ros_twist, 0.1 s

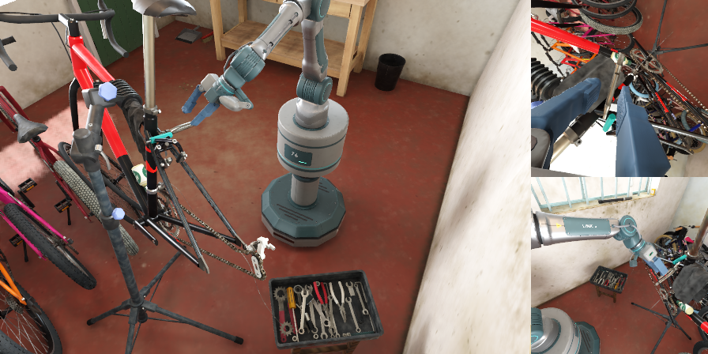R 633 -169 1174, 47 -54 -70, 24 84 -49, 30. Camera 1265 446 1845, -58 -33 -74, -49 87 -1

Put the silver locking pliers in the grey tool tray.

twist: {linear: {x: 0.032, y: -0.045, z: -0.050}, angular: {x: -0.04, y: 0.08, z: 0.00}}
gripper: {position: 0.030}
